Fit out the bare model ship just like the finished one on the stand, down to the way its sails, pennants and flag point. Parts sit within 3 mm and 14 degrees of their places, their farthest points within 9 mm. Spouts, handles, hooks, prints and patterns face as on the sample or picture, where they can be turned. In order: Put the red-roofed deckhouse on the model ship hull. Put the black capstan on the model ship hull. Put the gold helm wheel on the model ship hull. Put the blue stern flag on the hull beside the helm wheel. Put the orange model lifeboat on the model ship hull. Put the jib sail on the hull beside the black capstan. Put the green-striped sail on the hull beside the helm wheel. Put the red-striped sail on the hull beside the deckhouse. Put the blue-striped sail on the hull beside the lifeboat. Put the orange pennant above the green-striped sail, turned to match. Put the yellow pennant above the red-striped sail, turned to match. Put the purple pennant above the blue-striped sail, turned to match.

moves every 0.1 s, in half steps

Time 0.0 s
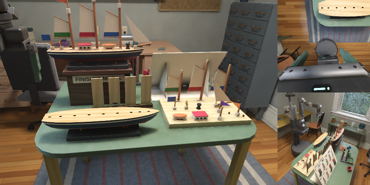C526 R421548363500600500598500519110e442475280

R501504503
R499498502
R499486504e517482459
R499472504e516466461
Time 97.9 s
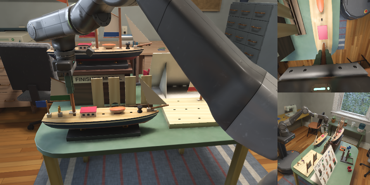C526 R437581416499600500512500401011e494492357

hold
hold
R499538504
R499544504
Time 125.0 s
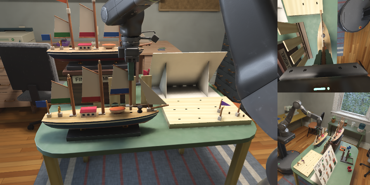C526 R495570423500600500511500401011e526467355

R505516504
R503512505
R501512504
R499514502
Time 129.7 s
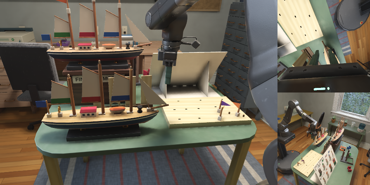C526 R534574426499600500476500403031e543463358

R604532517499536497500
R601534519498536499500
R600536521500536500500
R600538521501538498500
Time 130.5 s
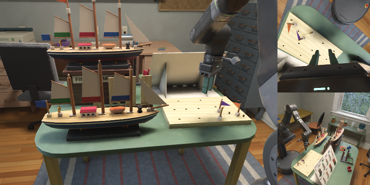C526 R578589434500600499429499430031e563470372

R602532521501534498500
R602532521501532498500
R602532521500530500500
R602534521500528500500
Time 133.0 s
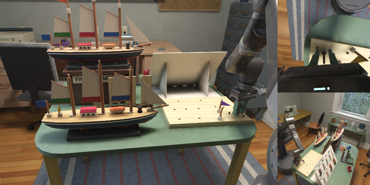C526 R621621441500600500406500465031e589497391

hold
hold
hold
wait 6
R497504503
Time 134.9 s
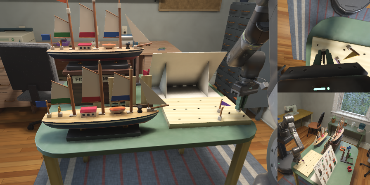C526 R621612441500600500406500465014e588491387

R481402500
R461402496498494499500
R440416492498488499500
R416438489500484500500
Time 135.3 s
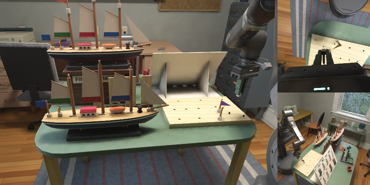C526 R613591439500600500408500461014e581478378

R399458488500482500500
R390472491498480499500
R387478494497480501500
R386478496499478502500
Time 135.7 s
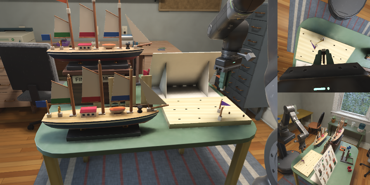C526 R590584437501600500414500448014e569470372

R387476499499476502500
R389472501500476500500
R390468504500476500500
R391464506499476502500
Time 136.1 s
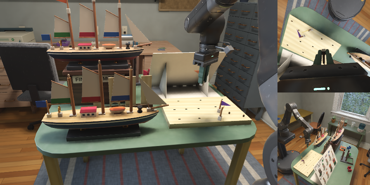C526 R567577436501600500425501434014e557466367

R391464506499474502500
R391462506499474502500
R391460506500474500500
R393460507500474500500
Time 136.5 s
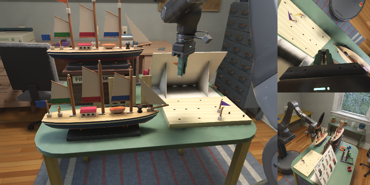C526 R543568436500600500439500421014e548465362

R394462505499472502500
R394462505499472502500
R393462502499474502500
R391462502500474500500
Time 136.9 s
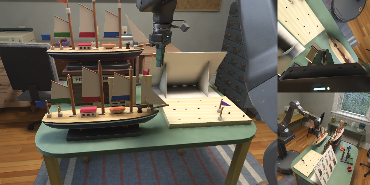C526 R520559436500600500456500410014e539465359

R391464500500474500500
R392466496499474502500
R391468494499474502500
R390470491500474500500
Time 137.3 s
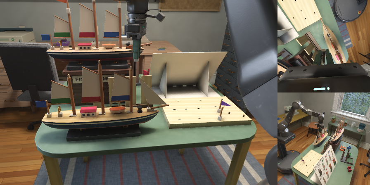C526 R497551434500600500474500403014e529467358

R389474487500476500500
R390478483499478502500
R391484479499478502500
R391488475500478500500
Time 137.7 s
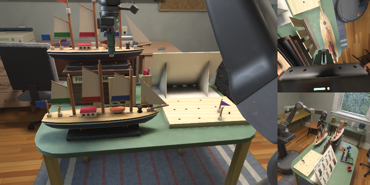C526 R473546430500600500492500400014e518472357

R390494470500480500500
R390502468499482502500
R395512466499482502500
R404526466500486500500
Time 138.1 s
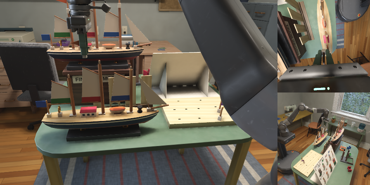C526 R450546422500600500506500400014e506479355

R418538468500490500500
R446544479
R473540492
R492526500
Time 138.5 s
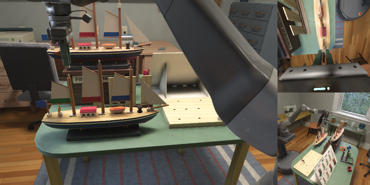C526 R438554416500600500511500401014e498485353

hold
hold
hold
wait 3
R498508506
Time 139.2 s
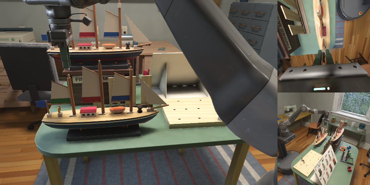C526 R437555416500600500511500401014e498485353

R498516506
R498520506
R501516504
R501514504
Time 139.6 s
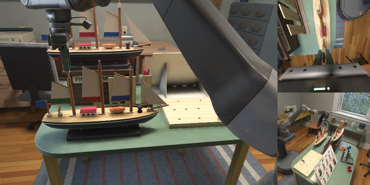C526 R437558416500600500511500401014e498485354

R501512504
R499514504
R499514504
R499514504
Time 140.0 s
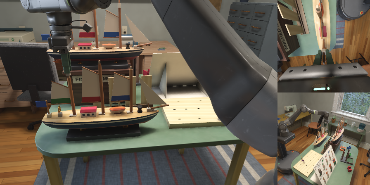C526 R437561416500600500511500401014e497486354

R499516504
R499518504
R499518504
R499514504
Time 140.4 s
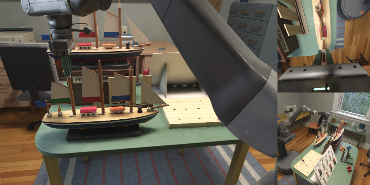C526 R437563416500600501511501401014e497486354

hold
R499514504
hold
hold
R499516504
hold
R499518504
R499520504
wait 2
R499522504
R499524504
hold
R499526504
hold
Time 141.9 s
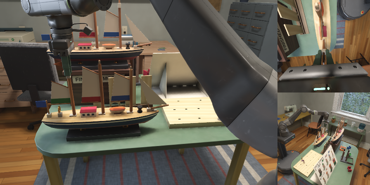C526 R437563416499600501511501401014e497487354

hold
R499528504
R499530504
hold
R499532504
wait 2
R499520502
R499510502
R499504502
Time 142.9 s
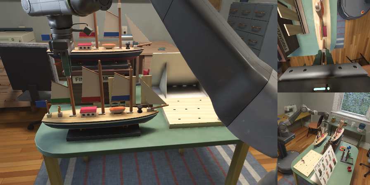C526 R437563417499600501511501401014e497487354

R499502502498500499518
hold
hold
R501500504
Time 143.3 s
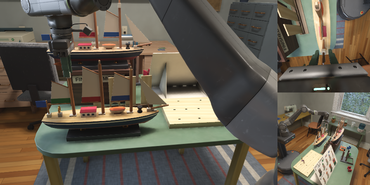C526 R437563416500600500511500401032e497486354

hold
hold
R499502504
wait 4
R501502504
hold
R500502506
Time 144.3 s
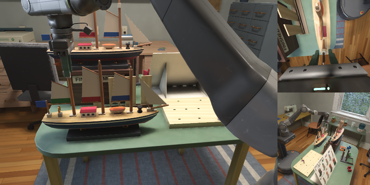C526 R438563416500600500511500401032e497486354

hold
hold
hold
R499482504
R501462503
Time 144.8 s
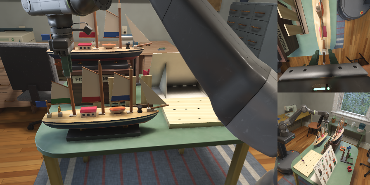C526 R437561417500600500511500401032e497486354

R513446504
R531444508
R561450513
R588462514
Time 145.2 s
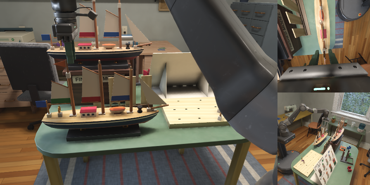C526 R444550417500600500511500401032e503480353

R602474515
R607486514
R610498515
R610506515
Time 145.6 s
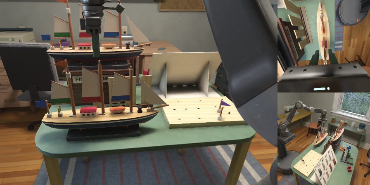C526 R467546420499600500511500401032e517469350

R610512515500498500500
R609518515500496500500
R609526515499492497500
R607534514499486497500
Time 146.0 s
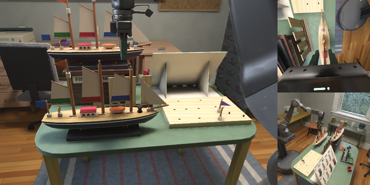C526 R491549422499600500514500401032e529463350

R603542513500480500500
R599550512500478500500
R597554511501476498500
R596556513501474498500
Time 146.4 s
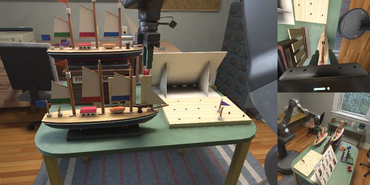C526 R512559424500600500530500404032e537461352

R596556513500474500500
R596556513500474500500
R599554512500472500500
R599552512501472498500
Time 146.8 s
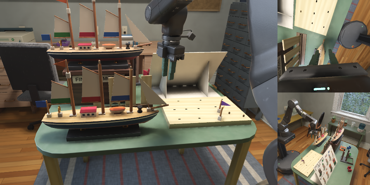C526 R533571427499600500548500412032e544462357

R598552514501472498500
R598552514501472498500
R599552512498474499500
R598550514500476500500
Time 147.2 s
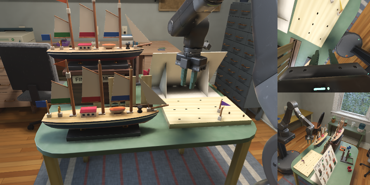C526 R555581429500600500565500424032e552465364

R598550514500478500500
R599550512501478498500
R599552512501482498500
R598552514501486498500
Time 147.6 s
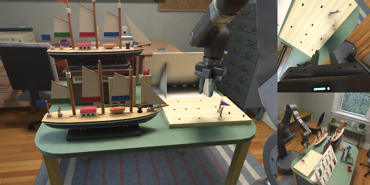C526 R576592431500600500576500435032e562470372

R592552514500492500500
R582550511
R560542508
R537532507501500498500
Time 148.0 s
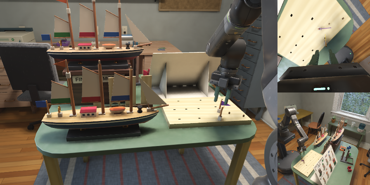C526 R593602433499600500578501438032e572477379

R515518505
hold
R499502502
hold
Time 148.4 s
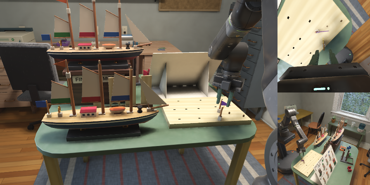C526 R596604433500600500578500438032e573479380

R499506504
R499520504
R499538504
R501554504
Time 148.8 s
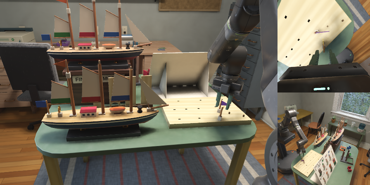C526 R596609433500600500578500438032e573481382

R501562503
R499560502
R499554502
R499542504
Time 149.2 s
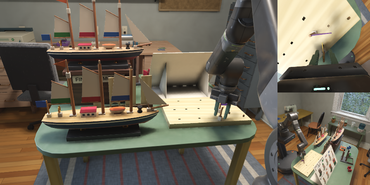C526 R596620433500600500578500438032e574488388

R499528504
hold
R499506502
R499504502500500500468
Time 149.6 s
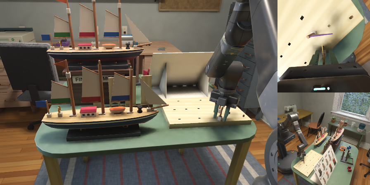C526 R596623433500600500578500438032e574490390

hold
hold
hold
hold
hold
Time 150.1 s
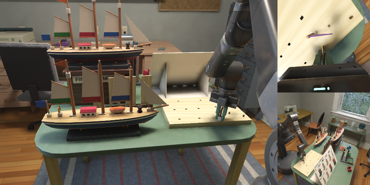C526 R596623433500600500578500438014e574490390

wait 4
R497502501
hold
hold
hold
R499492502
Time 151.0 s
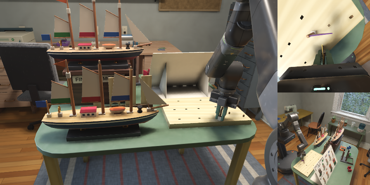C526 R596622433500600500578500438014e574490390

R499480502
R497460503500498500500
R491444503500492500500
R472428502498482499500
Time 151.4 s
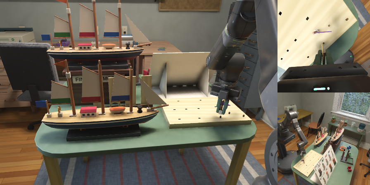C526 R595612433500600500581500441014e573484385

R449422501498472499500
R433424500500464500500
R425434500500462500500
R422444501498462499500
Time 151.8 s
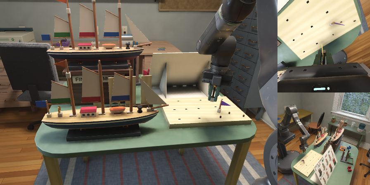C526 R580596432500600500593500464014e565474376

R422452501498462499500
R425458500499462502500
R427460500499462502500
R429462501500462500500
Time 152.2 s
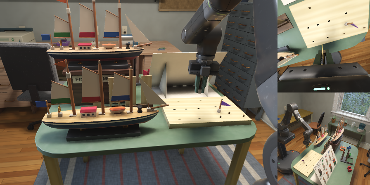C526 R564586432500600500600500492014e557469369

R429464501500460500500
R430464502499460502500
R432466502499462502500
R432468502500462500500
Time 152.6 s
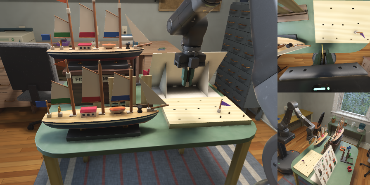C526 R550578431500600500598500521014e550465364

R432466502500462500500
R434466503500462500500
R435468501498462499500
R435466501498460499500
